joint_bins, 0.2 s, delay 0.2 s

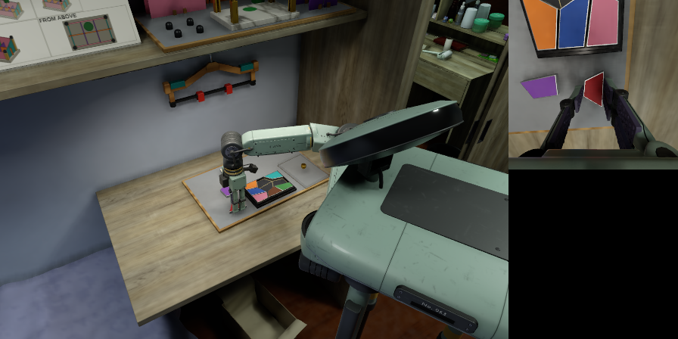R joints 82 111 -82 119 -68 87 157, 611 -134 38, 0 0 -100, -87 49 0, 33. Torso joints 588. Base. Camera 41 593 943, 43 -64 -63, -84 -54 -2

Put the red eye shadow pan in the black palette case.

135 127 136 119 131 139 111 59 127 128 128 128
